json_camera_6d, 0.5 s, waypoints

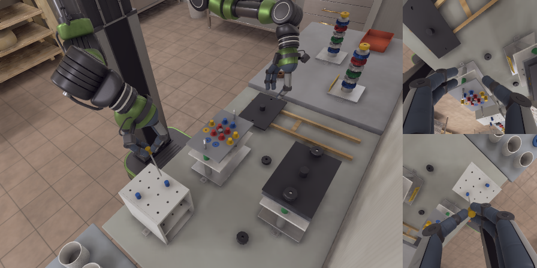R -128 34 615, 8 68 73, -99 12 0, 2, tips 0 -10 144, 12 9 146, -12 8 146. L 251 -148 855, -11 74 66, 25 66 -71, 43, tips 0 31 145, 12 -29 147, -12 -29 146. Base. Camera 800, -9 -68 -73
{"right": {"position": [-0.128, 0.034, 0.615], "rotation": [0.088, 0.724, -0.684, -0.992, 0.122, 0.002], "gripper": 0.002, "thumb": [0.000, -0.010, 0.144], "index": [0.012, 0.009, 0.146], "middle": [-0.012, 0.008, 0.146]}, "left": {"position": [0.251, -0.148, 0.855], "rotation": [0.963, -0.086, 0.254, 0.245, 0.665, -0.706], "gripper": 0.043, "thumb": [0.000, 0.031, 0.145], "index": [0.012, -0.029, 0.147], "middle": [-0.012, -0.029, 0.146]}, "base": [0.000, 0.000, 0.000]}

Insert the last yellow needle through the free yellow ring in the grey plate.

{"right": {"position": [-0.027, -0.103, 0.723], "rotation": [0.209, 0.703, -0.680, -0.977, 0.187, -0.106], "gripper": 0.000, "thumb": [0.000, -0.003, 0.142], "index": [0.012, 0.003, 0.144], "middle": [-0.012, 0.003, 0.144]}, "left": {"position": [0.251, -0.148, 0.855], "rotation": [0.963, -0.085, 0.254, 0.245, 0.664, -0.707], "gripper": 0.044, "thumb": [0.000, 0.031, 0.145], "index": [0.012, -0.030, 0.147], "middle": [-0.012, -0.029, 0.146]}, "base": [0.000, 0.000, 0.000]}
